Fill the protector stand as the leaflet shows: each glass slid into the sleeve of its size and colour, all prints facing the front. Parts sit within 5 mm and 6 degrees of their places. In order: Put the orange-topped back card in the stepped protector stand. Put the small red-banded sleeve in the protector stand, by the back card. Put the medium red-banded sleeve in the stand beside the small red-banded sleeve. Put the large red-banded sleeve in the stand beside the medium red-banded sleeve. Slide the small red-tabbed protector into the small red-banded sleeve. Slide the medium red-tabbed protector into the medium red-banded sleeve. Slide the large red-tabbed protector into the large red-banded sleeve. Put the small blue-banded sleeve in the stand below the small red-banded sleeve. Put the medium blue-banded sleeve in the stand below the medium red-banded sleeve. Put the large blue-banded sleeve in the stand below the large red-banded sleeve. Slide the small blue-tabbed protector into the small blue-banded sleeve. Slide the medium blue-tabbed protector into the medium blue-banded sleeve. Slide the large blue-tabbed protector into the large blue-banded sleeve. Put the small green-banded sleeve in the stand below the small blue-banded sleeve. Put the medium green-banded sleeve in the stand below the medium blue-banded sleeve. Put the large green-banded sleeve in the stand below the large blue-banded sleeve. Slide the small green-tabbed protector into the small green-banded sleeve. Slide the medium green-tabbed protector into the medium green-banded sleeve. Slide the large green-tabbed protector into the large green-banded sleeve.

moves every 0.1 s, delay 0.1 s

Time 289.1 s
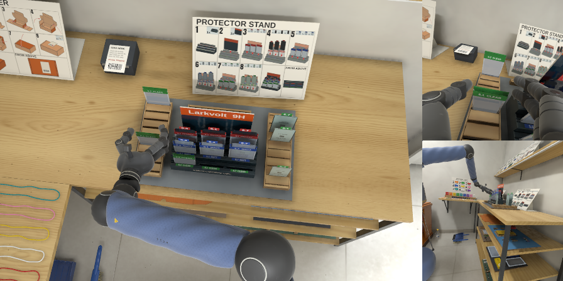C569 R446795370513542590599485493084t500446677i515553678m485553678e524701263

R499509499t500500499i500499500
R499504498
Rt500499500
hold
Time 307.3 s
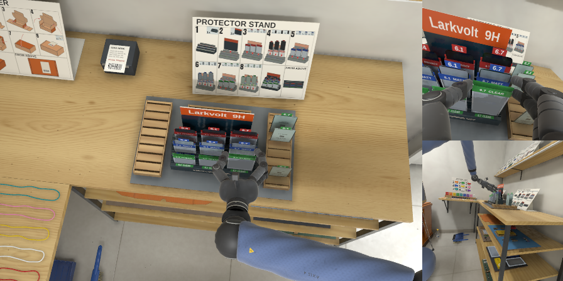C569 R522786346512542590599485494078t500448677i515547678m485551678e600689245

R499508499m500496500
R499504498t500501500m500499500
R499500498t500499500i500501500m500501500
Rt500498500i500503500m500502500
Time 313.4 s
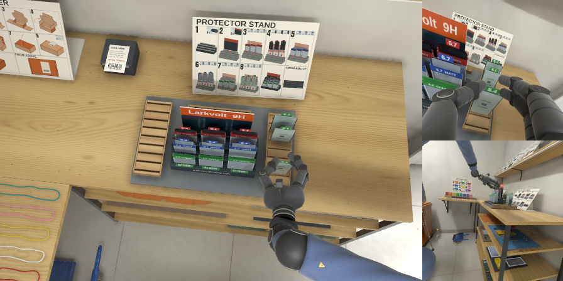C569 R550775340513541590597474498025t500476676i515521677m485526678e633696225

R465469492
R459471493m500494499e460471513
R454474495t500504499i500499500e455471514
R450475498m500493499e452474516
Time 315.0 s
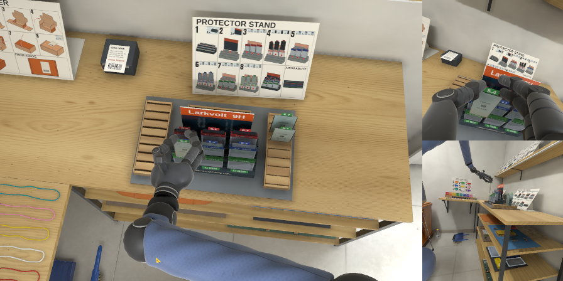C569 R476755349515542590596474496025t500475676i515521677m485526678e553666241

R494511500t500503499
R499507498m500495499
hold
Rt500504499i500499500m500494499
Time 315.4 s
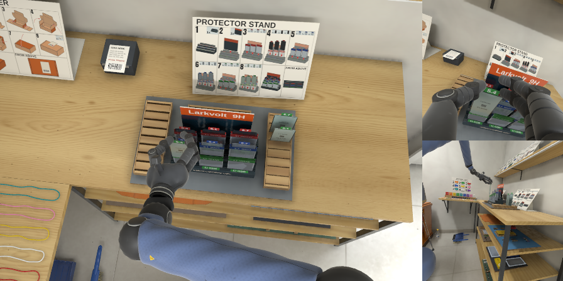C569 R475758349514542590596474497026t500475676i515522677m485526678e552668243

hold
R498499499499500500500
R498502500499500498500t500503499m500495498
R497504500500501497500i500501500
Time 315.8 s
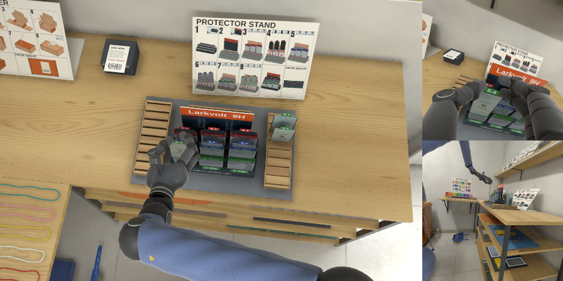C569 R475759349515542589596473497025t500476676i515521677m485526678e551668243

R497506499
R498506498500500499500
R501504500m500494499
R501502504t500504499i500499500
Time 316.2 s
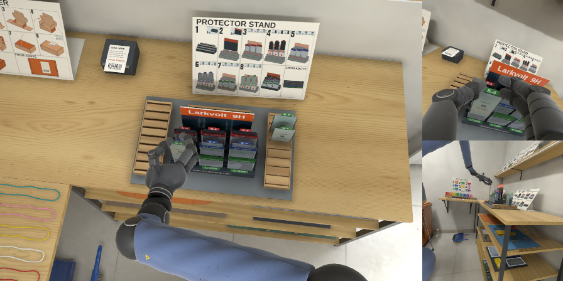C569 R475761350516542589596471497026t500475676i515522677m485526678e549669244

R500500507t500505499
R499500507m500493498
R500500506t500504499m500494498
R500500505t500503499i500501500m500495498
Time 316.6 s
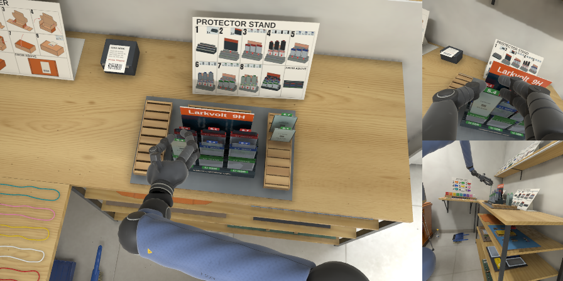C569 R475762353516542589596471497025t500476676i515521677m485526678e550671246

R500501503t500502500m500495499
R499504500m500496499
R498505498
R498504497t500502499i500501501
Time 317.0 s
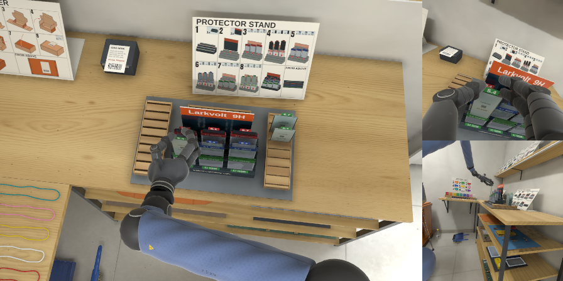C569 R475764354516542589596471497026t500475677i515522677m485526678e549672247

R499501498
Rt500501499
Ri500501500
hold
Rt500504499i500499499m500495499
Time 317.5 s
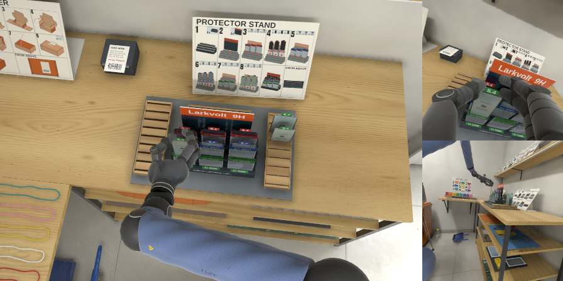C569 R475765354516542589596471497028t500474677i515523678m485526678e549672247

R499502498t500505499
R499507497i500498500m500495499
R498516497
R498524496e492512509
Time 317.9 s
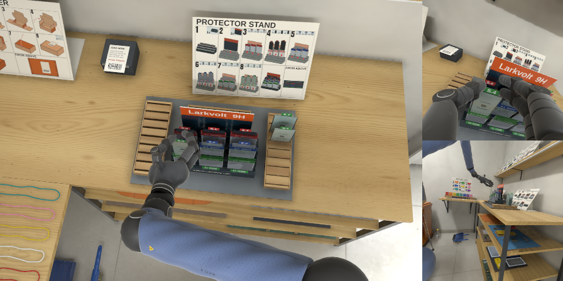C569 R475768353516542589596471497026t500476677i515522677m485526678e549674248

R499531497t500502499i500501500m500495499
R499532497m500496499
R499532497t500501500i500502500
R499529497
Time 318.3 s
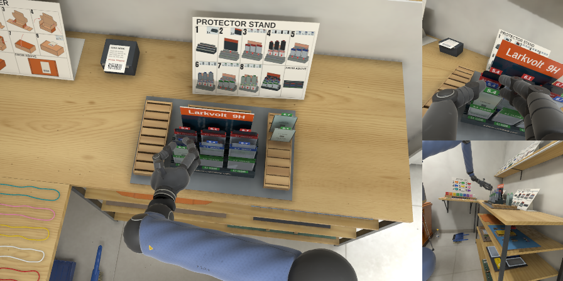C569 R475782352516542589596471497027t500475677i515522677m485526679e545680253

R499521498t500502500m500495499
R499513498i500499500m500497499
R499505499t500501500i500499500m500499500
Rt500499500i500501500m500501500
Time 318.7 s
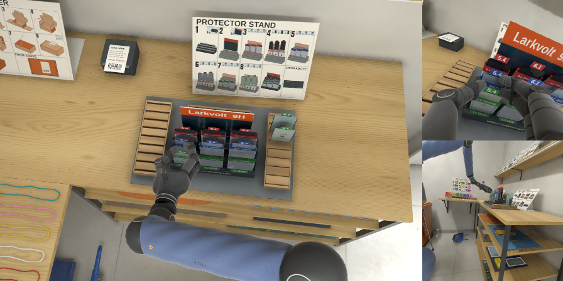C569 R475789352516542589596471497027t500475677i515522677m485526678e543684255

Rt500498500i500503500m500502500
Rt500496500i500504500m500503500
Rt500496500i500504500m500504500
Rt500496500i500504500m500502500
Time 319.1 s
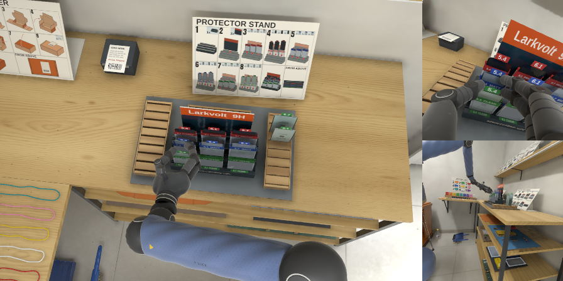C569 R475789352516542589596471497034t500471677i515526678m485529679e543684255

hold
hold
Rt500500499
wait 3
R499491496m500499499
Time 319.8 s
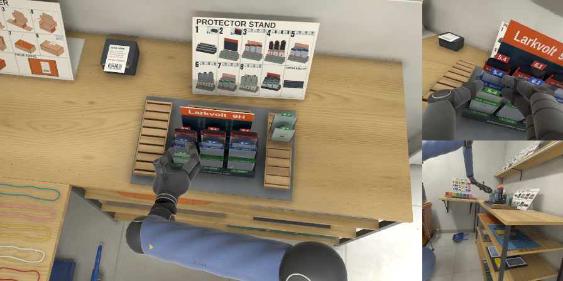C569 R475789352516542589596471497038t500469676i515529678m485530679e543684255

R500483494t500497500i500504500m500503499
R508477492e511486491
R518476492m500503500
R529476491
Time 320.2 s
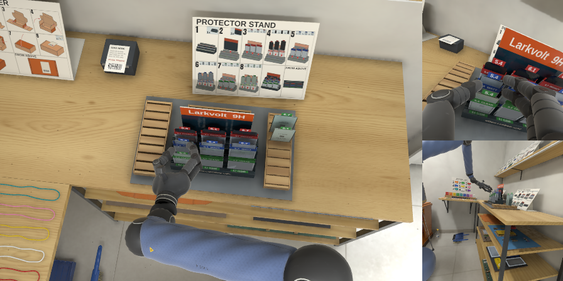C569 R478782350516542589596471497043t500467676i515532678m485532678e548678251

R538477492
R545479493
R548480495e553491483
R549483496500500501500e555494482
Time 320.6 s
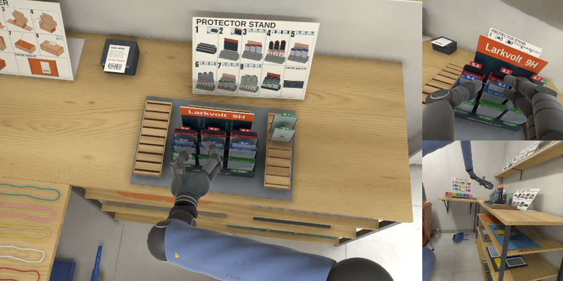C569 R495773347516542589596471497044t500466676i515533678m485533678e568672244

R550485498e557498481
R551488500
R552490503
R553492507
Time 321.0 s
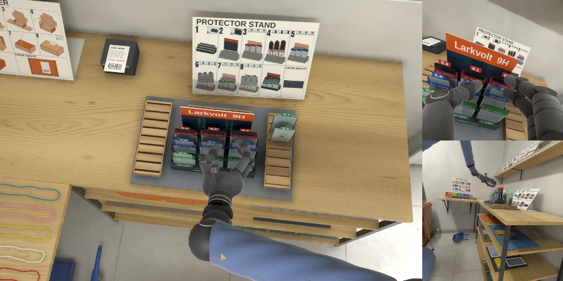C569 R517768347515542589596472497044t500466676i515533678m485533678e592672236

R551495510e556515482
R550499514e552518483
R548502518501499501500
R543507524e554544495
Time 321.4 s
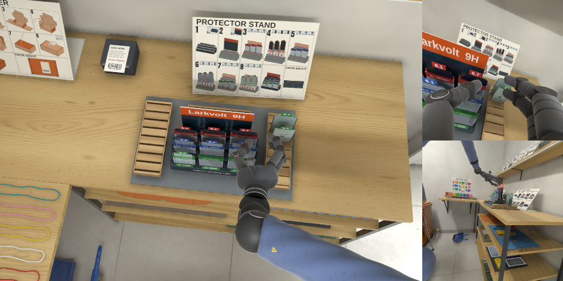C569 R539767352515542589596472497044t500466676i515533678m485533678e614679228

R539512528e553559503
R531517530e537552507
R523518530
R510518525
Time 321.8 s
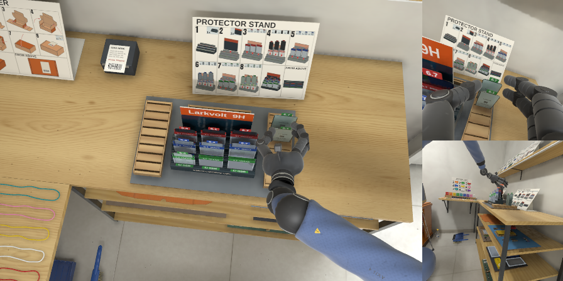C569 R555774365514543589596473497044t500466676i515533678m485533678e629698230

R502518519
R499516511
R499513503e506519506
R499506498e507516503
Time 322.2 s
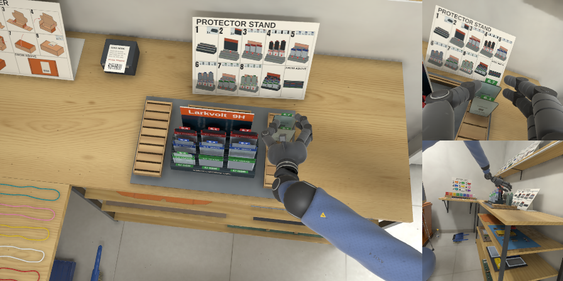C569 R558782372514542589596473498044t500466676i515533678m485533678e630704234

R499501498500500501500
hold
hold
R498504498502500499500
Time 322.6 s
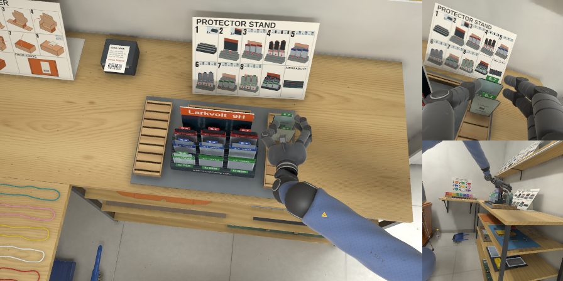C569 R557783372514542590597474498044t500466676i515533678m485533678e630705234

R498510498503500499500t500503500i500497500m500497500
R499512498t500502500i500499500m500498500
R499510499501500500500t500502500i500498500m500497500
R499505498t500502500
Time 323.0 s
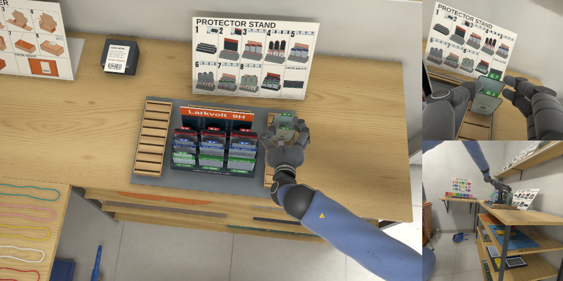C569 R557787372514540591596473497040t500468676i515531678m485531678e631708235

Rt500505499i500496499m500497499
Rt500501500i500500501m500499500
Rt500503500i500498500m500497500
Rt500503501i500496501m500497501
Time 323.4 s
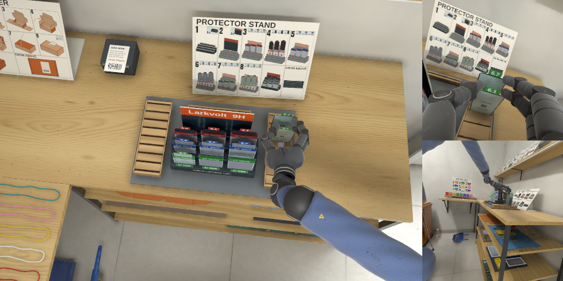C569 R557788372514540591596473497035t500471676i515530678m485528678e631709235

Rm500496500
Rt500503500i500495500m500496500
Ri500499499m500498499
Rt500505498i500498499m500496499
